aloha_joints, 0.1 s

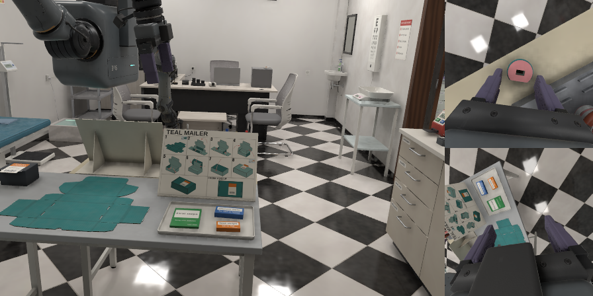R joints 5 126 14 124 -66 42 140, 374 -359 581, 12 19 -97, 2 -98 -19, 94. L joints -15 75 -88 51 21 8 -21, -2 794 23, 14 26 -96, 88 -47 1, 61. Torso joints 622. Base. Camera 755 -1279 681, -22 93 -28, 97 24 4
[-0.255, 1.316, -1.539, 0.893, 0.366, 0.139, -0.361, 0.65, 0.081, 2.191, 0.239, 2.158, -1.150, 0.734, 2.440, 1.00, 0.622, 0.000, 0.000, 0.000]

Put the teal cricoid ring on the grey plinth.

[-0.253, 1.296, -1.537, 0.867, 0.362, 0.147, -0.362, 0.22, 0.081, 2.191, 0.239, 2.158, -1.150, 0.734, 2.440, 1.00, 0.622, 0.000, 0.000, 0.000]
